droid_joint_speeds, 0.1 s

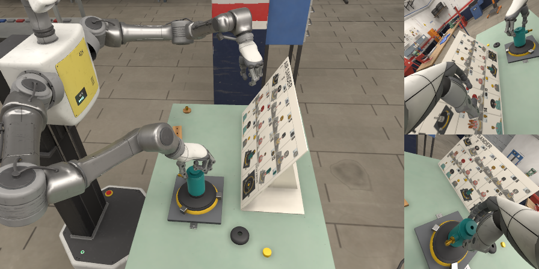R joints 62 80 -73 130 56 -48 46, 578 -247 147, -1 0 -100, 85 53 -1, 51, tips 13 16 134, 26 83 135, 7 83 135, -11 46 60. L joints 65 43 -37 91 79 -79 -5, 731 138 254, 0 0 -100, -54 84 0, 15, tips 16 -29 122, 18 -72 124, 7 -47 80, -11 -44 71. Torso joints 778. Base. Camera 729 -917 910, -13 74 -66, 99 14 -4

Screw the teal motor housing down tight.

[-0.09, -0.40, 0.13, 0.20, -0.63, -1.55, 2.02, 0.66, 0.000, 0.000, 0.000, 0.000, 0.000, 0.000, 0.000, 0.000, 0.000, 0.000, 0.000, 0.000, 0.00, -0.01, -0.01, -0.01, 0.00, 0.00, 0.00, 0.86, 0.000, 0.000, 0.000, 0.000, 0.000, 0.000, 0.000, 0.000, 0.000, 0.000, 0.000, 0.000, 0.000, 0.000, 0.000, 0.00]
